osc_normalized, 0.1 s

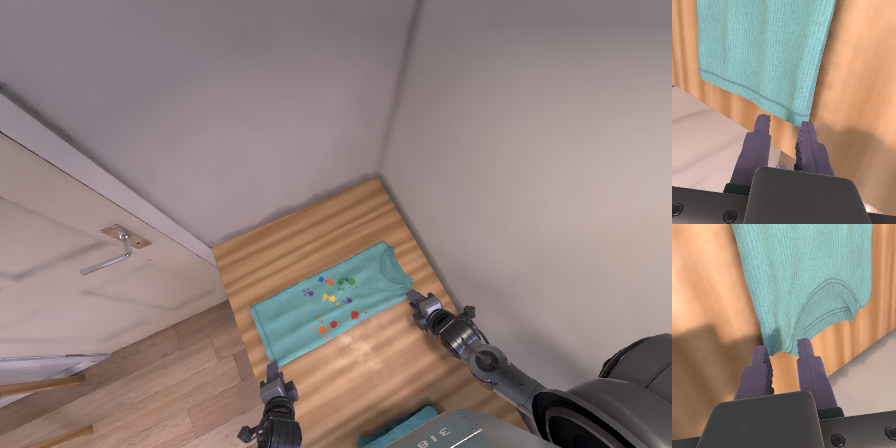R 219 -274 64, 58 0 -82, 82 -1 58, 25. L 212 154 64, 57 0 -82, -82 0 -57, 25. Base. Camera 211 -23 958, 33 -15 -93, -43 -90 0

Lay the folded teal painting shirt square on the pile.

[-0.003, 0.002, 0.001, 0.000, 0.000, 0.000, 0.47, 0.000, 0.000, 0.000, 0.000, 0.000, 0.000, 0.46, 0.000, 0.000, 0.000]
